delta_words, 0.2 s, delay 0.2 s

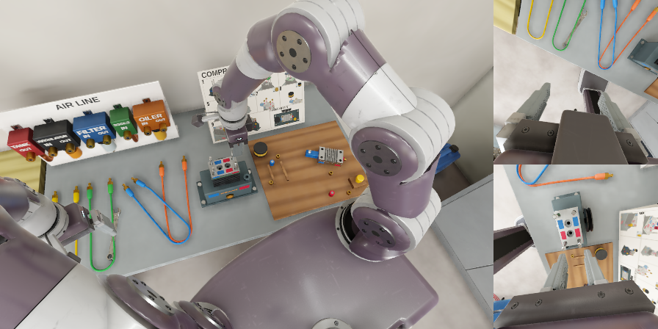R -30 655 417, 1 100 0, -28 0 96, 33. L -339 585 132, 0 100 0, 85 0 52, 94. Base. Camera 906, 0 88 48, 100 0 0

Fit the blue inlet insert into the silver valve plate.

R right 60 down 53 away 36 tipaway 0 L right 1 away 1 tipaway 0 B500500500
